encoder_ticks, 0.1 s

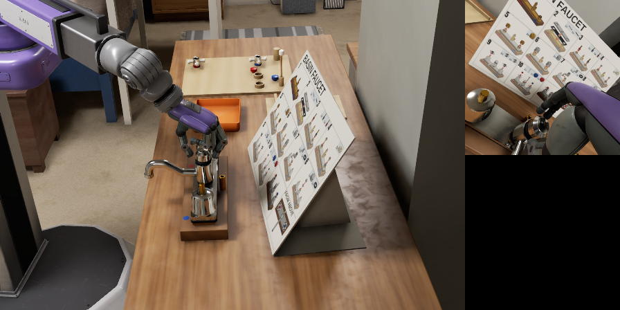R joints 40 87 119 27 -61 -52, 617 -366 131, -1 -2 -100, 100 6 -1, 41, tips 15 19 122, 24 75 123, 7 75 122, -8 31 78, -18 32 70. Torso joints 708. Camera 832 -1481 824, -11 84 -53, 99 11 -4
2503,3034,119,2358,1353,1459,41,15,19,122,24,75,123,7,75,122,-8,31,78,-18,32,70,708

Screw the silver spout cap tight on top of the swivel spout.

2530,3037,175,2461,1147,1132,41,15,19,122,24,75,123,7,76,122,-8,31,78,-18,32,71,708
